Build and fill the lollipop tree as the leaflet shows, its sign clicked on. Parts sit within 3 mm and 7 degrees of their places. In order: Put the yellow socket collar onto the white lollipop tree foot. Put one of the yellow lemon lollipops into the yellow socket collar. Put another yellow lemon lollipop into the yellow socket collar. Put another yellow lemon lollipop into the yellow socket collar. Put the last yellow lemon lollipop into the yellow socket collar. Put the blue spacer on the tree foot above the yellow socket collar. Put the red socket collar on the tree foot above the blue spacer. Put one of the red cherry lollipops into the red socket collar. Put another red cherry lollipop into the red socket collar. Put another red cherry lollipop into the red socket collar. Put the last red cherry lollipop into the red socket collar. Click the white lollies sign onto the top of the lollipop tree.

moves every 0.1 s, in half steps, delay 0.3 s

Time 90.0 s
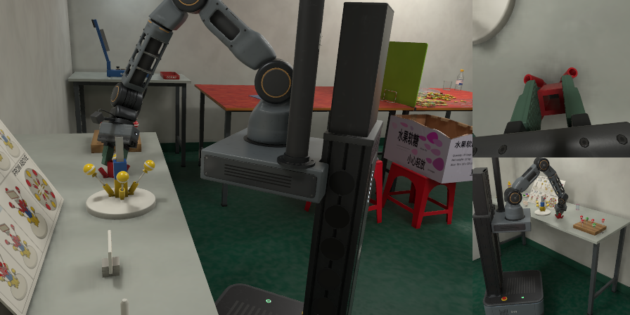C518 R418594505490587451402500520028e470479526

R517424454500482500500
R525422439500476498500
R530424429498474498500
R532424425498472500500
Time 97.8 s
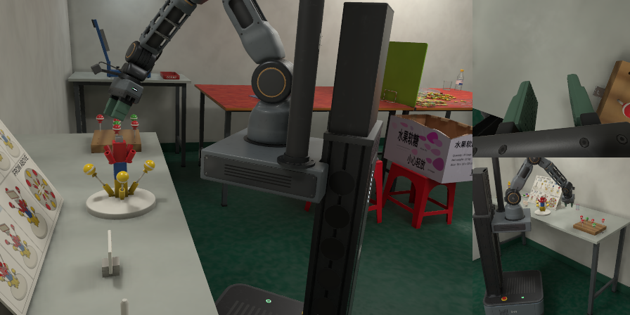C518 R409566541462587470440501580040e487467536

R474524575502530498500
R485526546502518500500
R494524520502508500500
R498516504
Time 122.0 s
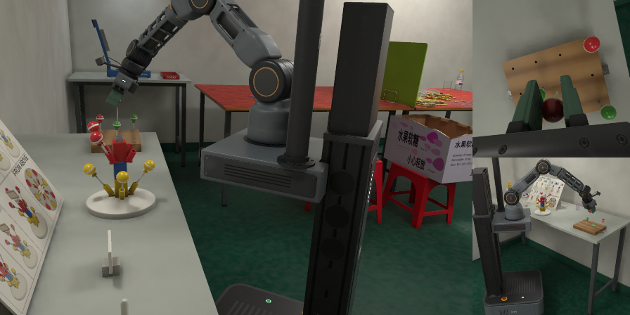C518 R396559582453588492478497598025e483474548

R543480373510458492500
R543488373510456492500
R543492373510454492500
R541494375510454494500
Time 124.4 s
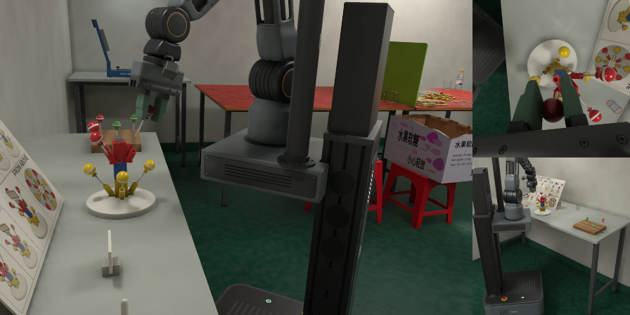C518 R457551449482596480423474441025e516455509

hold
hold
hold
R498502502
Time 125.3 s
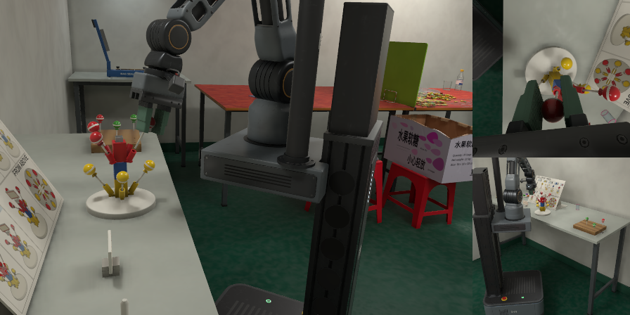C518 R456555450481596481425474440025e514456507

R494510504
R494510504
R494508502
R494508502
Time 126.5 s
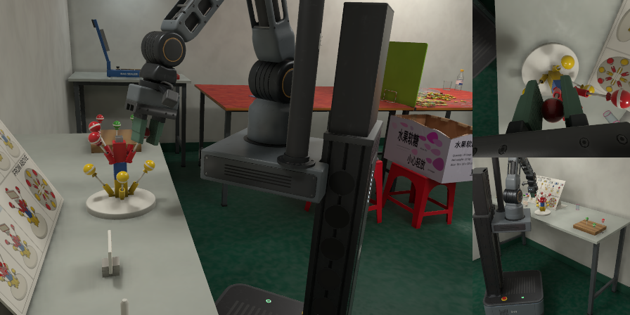C518 R453561451481597482425474440025e510458503

R500500500500500500516
hold
hold
hold
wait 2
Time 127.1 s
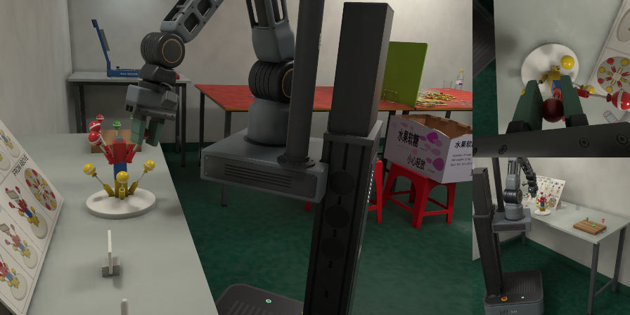C518 R453561451481597482425474440035e510458503

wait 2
R502488504
R504472506
R504450516500506500500
R497436528500512498500
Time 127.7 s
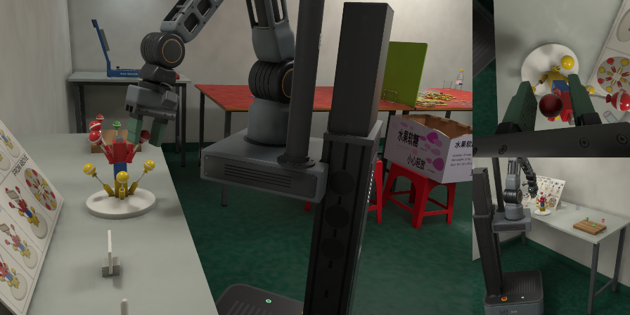C518 R453560451481597482425474439041e510457504

R479450554498526496500
R462478575496540494500
R454498587494548492500
R456506589494550492500
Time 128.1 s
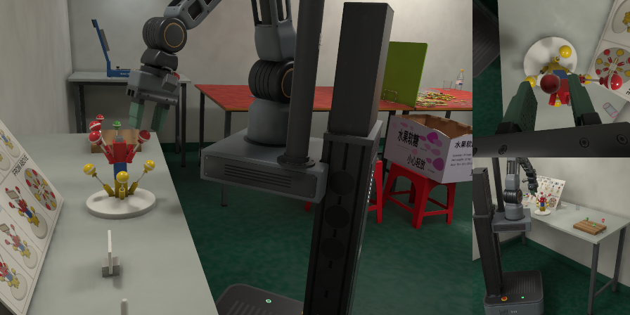C518 R452549458481597483419475447041e516455511

R456508589494550494500
R454510589492552494500
R452512589492550496500
R452514591492550496500
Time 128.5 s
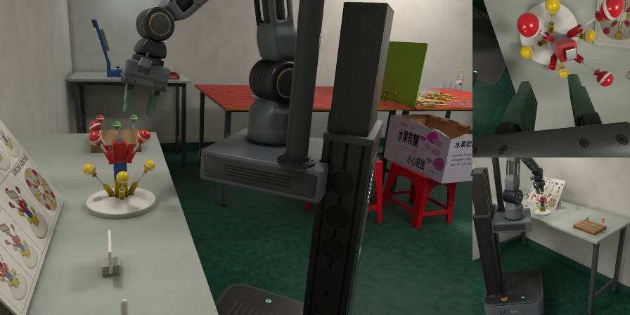C518 R443549474481597485405478476041e516455514

R452514591492550496500
R450514591492550498500
R450516593490552500500
R448516597490552500500
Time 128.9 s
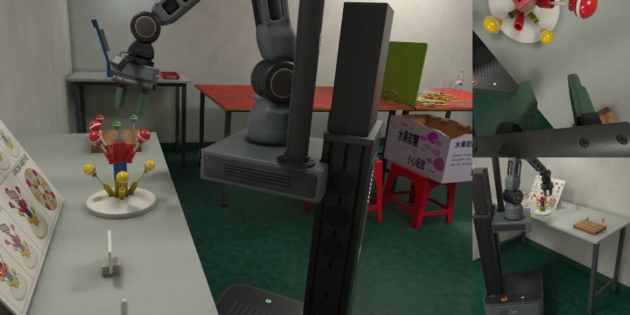C518 R433552493480597486403481513041e511456517

R448516599490550502500
R446516601490550502500
R444518603490550504500
R442518607490550504500
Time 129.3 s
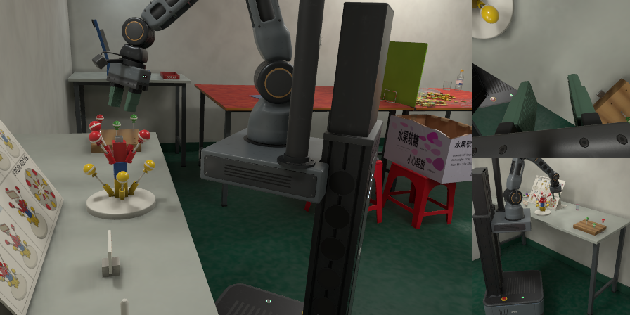C518 R421555516475596487417485553041e503458521

R440518611490550506500
R439520613492550506500
R437520617492550508500
R433520621492548510500
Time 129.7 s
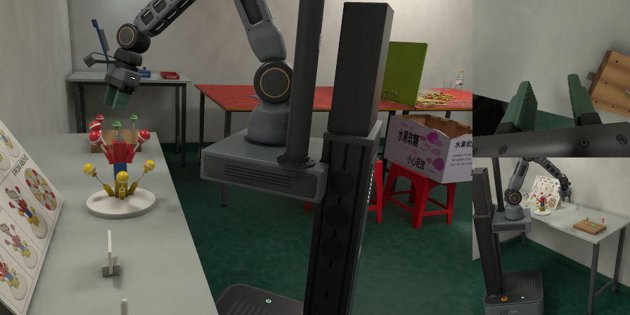C518 R411558535469595489438489578041e493463528

R433520623492548512500
R433520625492548512500
R433520625494546512500
R433522625494544512500
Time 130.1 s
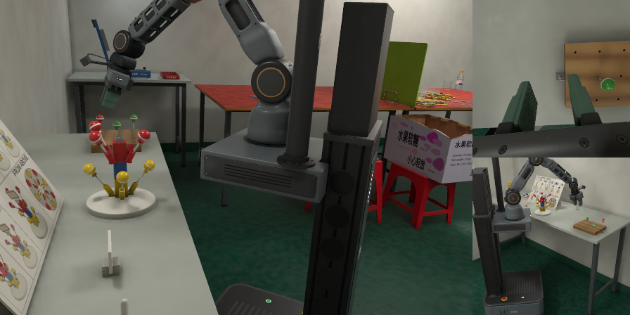C518 R397562560461592494469493595041e482471539

R435520621496542512500
R439520617498540512500
R450524595500532512500
R460528571500524510500
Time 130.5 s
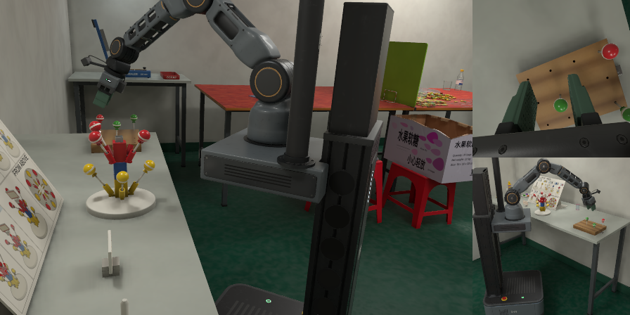C518 R384566586453588503502498600041e473485551

R475530539500514506500
R490528516
R498518502
hold
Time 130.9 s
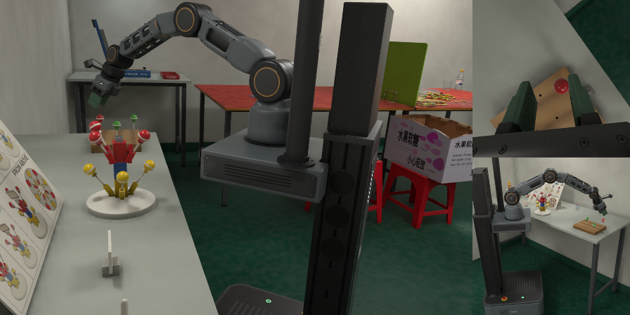C518 R374570605449585512523500597041e467499558

hold
hold
R498512500
R496524500
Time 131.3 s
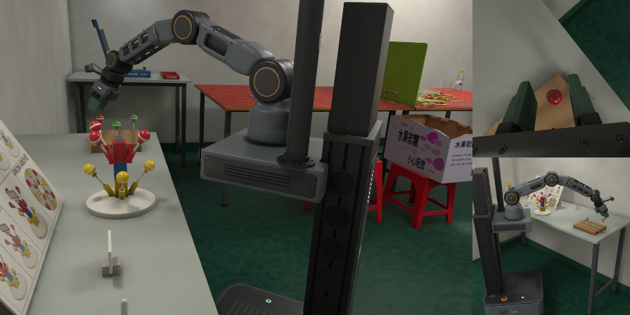C518 R374574605449585513524500597041e467501558

R496540498
R496548498
R498542500
R498528500
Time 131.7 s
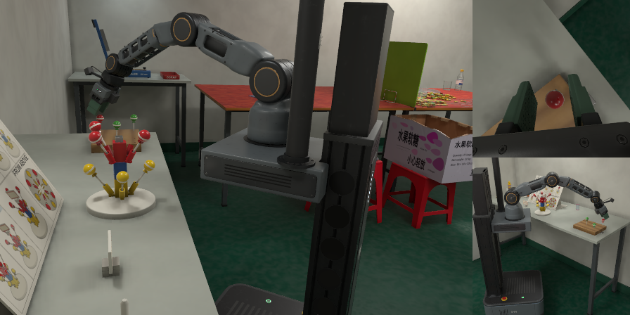C518 R373578605449585513524500597041e466503558

R500514500
hold
hold
hold
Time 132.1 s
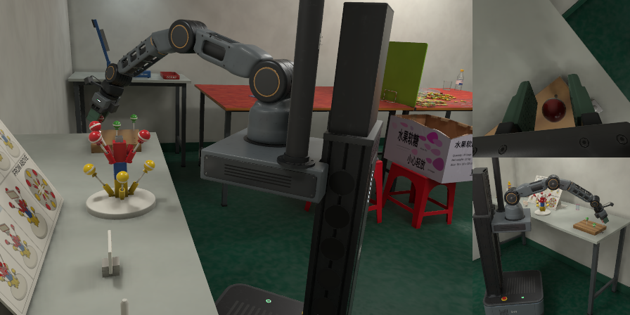C518 R373585605449585513524500597041e464507559

R500500500500500500482
hold
hold
hold
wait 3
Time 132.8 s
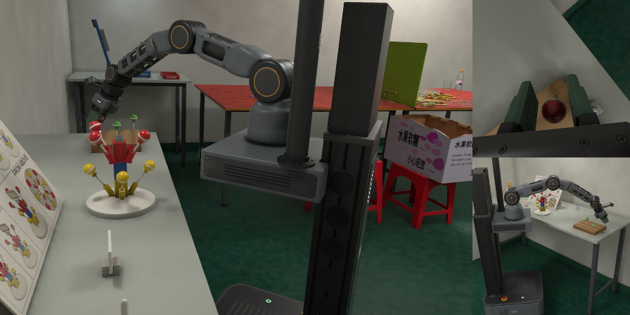C518 R373585605449585513524500597029e464508559

hold
R500488500
R500474500
R500454498
R504442494500498500500
R512430478502492502500
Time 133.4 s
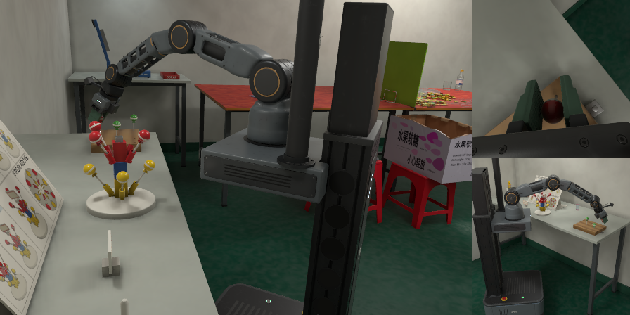C518 R373583605449585513524500597025e465506559

R525430455506484504500
R542442423508472506500
R556462399508464508500
R563472387510458510500
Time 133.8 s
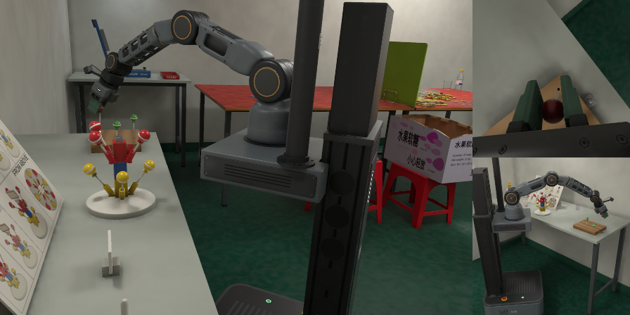C518 R375571602447584512520499598025e469494555

R565474383510454512500
R565476383508454512500
R565478381506452512500
R565478383506452512500
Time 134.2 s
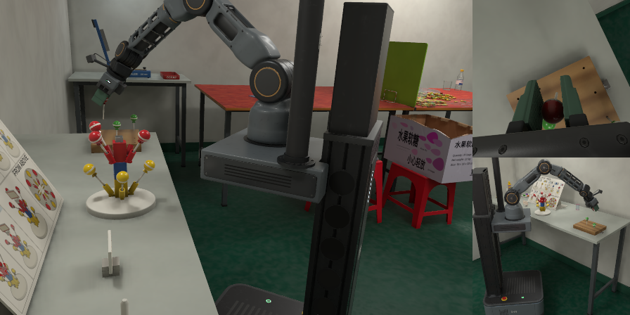C518 R386562581440580503494492600025e481475545

R563480385504452514500
R563480387502450514500
R560482389500450514500
R558482393500450514500
